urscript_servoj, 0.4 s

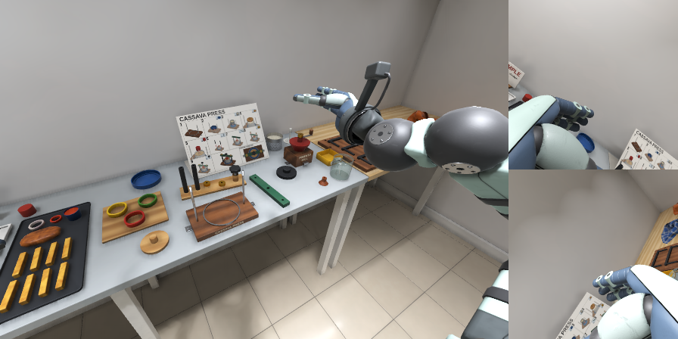R joints 153 72 77 127 72 34 61, 491 -317 505, 89 45 7, 45 -89 -10, 81, tips 13 -10 103, 18 89 104, 3 90 105, -11 90 102. L joints 143 94 63 140 30 24 21, 470 236 381, 58 -82 -1, -82 -58 3, 81, tips 13 10 103, 18 -89 104, 3 -89 105, -11 -90 102. Torso joints 757. Base. Head -23 35. Camera 127 -35 629, 76 -33 -56, -40 -92 0
servoj([2.6784, 1.2576, 1.3479, 2.2159, 1.2571, 0.6012, 1.0560]) # right
rq_move(0) # right
set_thumb([0.013, -0.010, 0.103]) # right
set_index([0.018, 0.089, 0.104]) # right
set_middle([0.003, 0.090, 0.105]) # right
set_ring([-0.011, 0.090, 0.102]) # right
servoj([2.4973, 1.6421, 1.0979, 2.4384, 0.5229, 0.4141, 0.3649]) # left
rq_move(0) # left
set_thumb([0.013, 0.010, 0.103]) # left
set_index([0.018, -0.089, 0.104]) # left
set_middle([0.003, -0.089, 0.105]) # left
set_ring([-0.011, -0.090, 0.102]) # left
set_torso([0.757])
set_base([0.000, 0.000, 0.0000])
set_head([-0.4093, 0.6025])

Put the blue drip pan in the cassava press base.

servoj([2.6768, 1.2587, 1.3470, 2.2147, 1.2546, 0.6015, 1.0531]) # right
servoj([2.4961, 1.6421, 1.0964, 2.4367, 0.5208, 0.4130, 0.3624]) # left
set_base([0.065, 0.001, -0.1080])
